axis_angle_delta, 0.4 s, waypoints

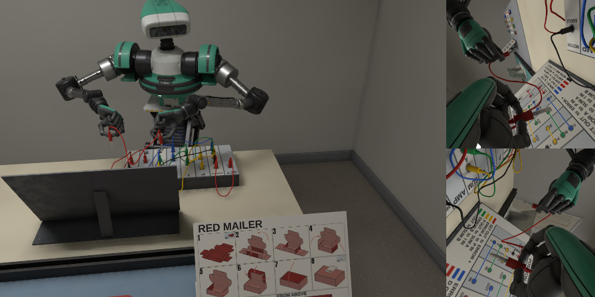R 595 -95 252, 89 9 -45, -9 100 1, 2, tips 18 33 107, 19 56 108, 7 45 63, -10 43 56, -22 42 51. L 598 101 253, 90 -8 -43, 9 100 -1, 2, tips 16 -34 107, 18 -57 109, 7 -46 63, -10 -43 55, -22 -42 51. Base. Camera 1858 499 924, -87 -11 -48, -13 99 0

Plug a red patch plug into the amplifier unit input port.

right position: -0.4 -0.2 0.2; rotation: 0.47 -0.88 -0.04 0.3; gripper: 0.0; thumb: 0.0 0.4 -0.2; index: 0.1 -0.6 -0.3; middle: 0.0 0.0 0.1; ring: 0.0 0.0 0.0; little: 0.1 -0.1 0.1
left position: -0.4 -0.2 0.2; rotation: 0.45 -0.89 -0.03 0.3; gripper: 0.0; thumb: 0.0 -0.6 -0.3; index: 0.1 0.8 -0.5; middle: 0.0 0.0 0.0; ring: 0.0 0.0 0.0; little: 0.0 0.0 0.0
base: -5.9 -3.6 3.8
